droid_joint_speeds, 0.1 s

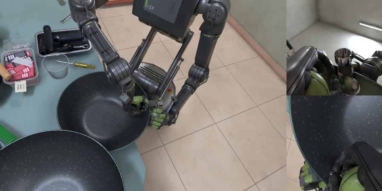R joints 84 2 -94 67 101 -63 113, 476 169 81, -41 76 -50, 44 -31 -84, 1, tips 17 34 106, 19 55 108, 6 44 67, -10 42 59, -22 40 54. L joints 6 14 -13 69 2 68 86, 479 170 83, 41 -81 43, -46 -59 -67, 5, tips 19 -33 105, 19 -61 108, 6 -44 72, -9 -41 64, -21 -40 58. Torso joints 275. Camera 849 244 750, -53 -15 -83, -48 86 16

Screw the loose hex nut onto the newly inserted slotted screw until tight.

[0.00, 0.00, 0.00, 0.00, 0.00, 0.00, 0.00, 1.00, 0.000, 0.000, 0.000, 0.000, 0.000, 0.000, 0.000, 0.000, 0.000, 0.000, 0.000, 0.000, 0.000, 0.000, 0.000, 0.00, 0.00, 0.00, 0.00, 0.00, 0.00, 0.00, 1.00, -0.008, -0.020, -0.010, 0.000, 0.032, -0.010, 0.000, 0.000, 0.000, 0.000, 0.000, 0.000, 0.000, 0.000, 0.000, 0.000]
